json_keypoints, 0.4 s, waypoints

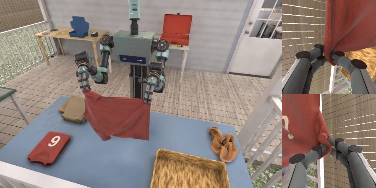R 662 -126 1266, 78 44 -45, 50 1 87, 0, tips 0 -10 144, 12 2 147, -12 4 147. L 656 238 1241, 88 -3 -47, -47 -1 -88, 0, tips 0 7 145, 12 -3 147, -12 0 146. Base. Camera 1285 346 1761, -78 -18 -59, -23 97 1
{"right": {"points": [568.7, -178.1, 1320.3, 657.2, -125.8, 1257.5, 667.1, -125.6, 1274.9], "thumb": [0.0, -9.6, 144.4], "index": [11.5, 2.4, 146.5], "middle": [-11.5, 3.6, 146.7]}, "left": {"points": [550.2, 241.3, 1298.0, 651.2, 238.2, 1232.5, 660.7, 238.4, 1250.1], "thumb": [0.0, 7.2, 145.1], "index": [11.5, -2.6, 147.0], "middle": [-11.5, 0.3, 145.9]}, "base": [0.0, 0.0, 0.000]}

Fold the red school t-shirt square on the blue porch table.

{"right": {"points": [568.5, -178.2, 1320.5, 657.0, -125.9, 1257.7, 667.0, -125.8, 1275.0], "thumb": [0.0, 21.3, 123.9], "index": [11.5, -23.2, 130.6], "middle": [-11.5, -21.8, 130.5]}, "left": {"points": [550.1, 241.4, 1298.0, 651.1, 238.4, 1232.5, 660.5, 238.5, 1250.2], "thumb": [0.0, -24.8, 123.4], "index": [11.5, 23.8, 130.3], "middle": [-11.5, 25.7, 129.4]}, "base": [-0.1, 0.1, 0.000]}
